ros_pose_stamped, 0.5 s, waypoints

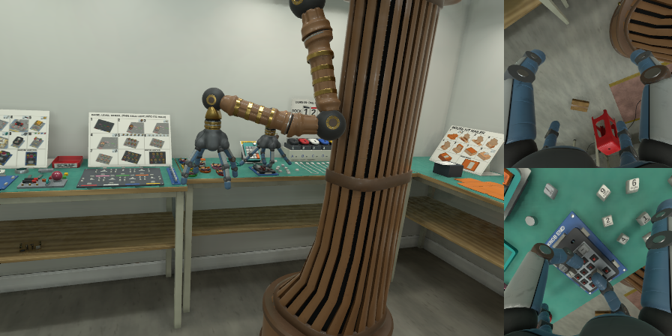R 546 -42 815, 9 -3 -100, -94 33 -9, 29, tips 0 -25 163, 142 0 161, 0 24 162, -145 0 159. L 199 538 915, 0 0 -100, 0 -100 0, 195, tips 0 110 179, 110 0 179, 0 -110 179, -110 0 179. Base. Camera -855 1211 1276, 75 -62 -25, -62 -78 7
right_pose: {position: {x: 0.5462, y: -0.0422, z: 0.8151}, orientation: {x: -0.576, y: 0.816, z: -0.039, w: 0.027}}
right_gripper: {position: 0.0291}
right_thumb: {thumb_x: 0.0000, thumb_y: -0.0247, thumb_z: 0.1630}
right_index: {index_x: 0.1418, index_y: 0.0000, index_z: 0.1613}
right_middle: {middle_x: -0.0003, middle_y: 0.0239, middle_z: 0.1621}
right_ring: {ring_x: -0.1446, ring_y: 0.0000, ring_z: 0.1588}
left_pose: {position: {x: 0.1989, y: 0.5384, z: 0.9148}, orientation: {x: 1.000, y: 0.000, z: -0.001, w: 0.000}}
left_gripper: {position: 0.1954}
left_thumb: {thumb_x: 0.0000, thumb_y: 0.1098, thumb_z: 0.1788}
left_index: {index_x: 0.1098, index_y: 0.0000, index_z: 0.1788}
left_middle: {middle_x: 0.0000, middle_y: -0.1098, middle_z: 0.1788}
left_ring: {ring_x: -0.1098, ring_y: 0.0000, ring_z: 0.1788}
base: {forward: 0.0000, left: 0.0000, turn_left: 0.000}

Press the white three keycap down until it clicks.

right_pose: {position: {x: 0.5460, y: -0.0420, z: 0.8049}, orientation: {x: -0.576, y: 0.816, z: -0.039, w: 0.028}}
right_gripper: {position: 0.0332}
right_thumb: {thumb_x: 0.0000, thumb_y: -0.0251, thumb_z: 0.1631}
right_index: {index_x: 0.1463, index_y: 0.0000, index_z: 0.1574}
right_middle: {middle_x: 0.0002, middle_y: 0.0282, middle_z: 0.1665}
right_ring: {ring_x: -0.1457, ring_y: 0.0000, ring_z: 0.1578}
left_pose: {position: {x: 0.1987, y: 0.5384, z: 0.9148}, orientation: {x: 1.000, y: 0.000, z: -0.001, w: 0.000}}
base: {forward: -0.0001, left: 0.0000, turn_left: 0.000}
